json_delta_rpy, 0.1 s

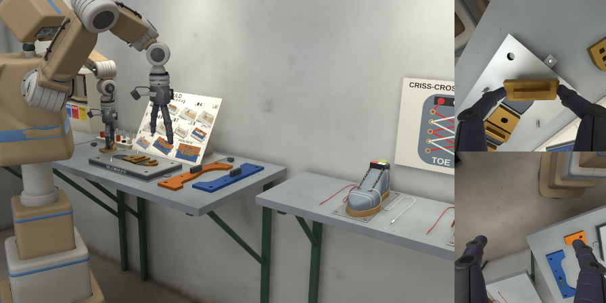R 328 -344 255, 0 0 -100, 0 100 0, 126, tips 0 -74 146, 0 74 147. L 320 259 82, 0 0 -100, 41 91 0, 72, tips 0 47 146, 0 -42 146. Base. Camera -139 -1639 593, 45 85 -28, 88 -47 0

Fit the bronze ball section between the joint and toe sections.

{"left": {"position": {"x": 9.9, "y": -16.1, "z": 1.5}, "rotation": {"roll": -0.2, "pitch": 0.1, "yaw": -3.9}, "grip": 0.45}}
